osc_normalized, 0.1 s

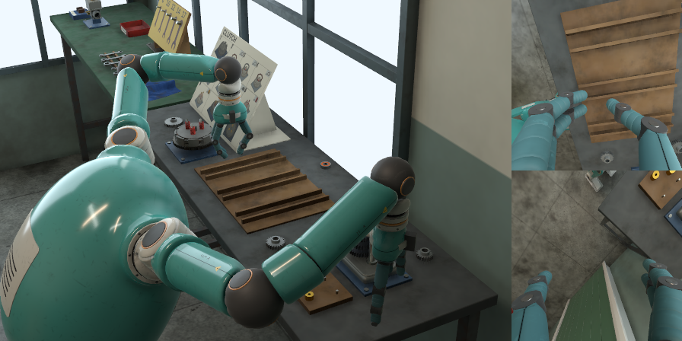R 430 -475 225, 0 1 -100, 65 76 1, 126, tips 0 -75 146, 12 74 147, -12 74 147. L 386 328 134, 0 1 -100, 99 -12 -1, 27, tips 0 23 146, 12 -22 147, -12 -22 147. Base. Camera -108 -1412 1070, 27 83 -49, 94 -33 -4

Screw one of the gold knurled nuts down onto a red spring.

[0.000, 0.000, 0.000, 0.000, 0.000, 0.000, -1.00, 0.000, 0.000, 0.000, 0.000, 0.000, 0.000, 0.000, 0.000, 0.000, 0.020, -0.146, 0.000, -0.002, -0.001, 0.035, 0.57, 0.000, 0.000, 0.000, 0.000, 0.000, 0.000, 0.000, 0.000, 0.000, 0.000, 0.000, 0.000]
